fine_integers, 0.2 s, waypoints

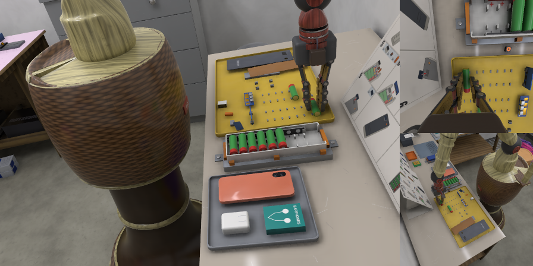R 543 -15 789, 0 0 -100, -100 -8 0, 17. Camera 435 -822 1314, -20 79 -58, 98 11 -19
54252,-1483,78922,-23047,21302,-23,1695

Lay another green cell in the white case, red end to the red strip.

54288,-1477,79163,-23052,21308,-22,1053
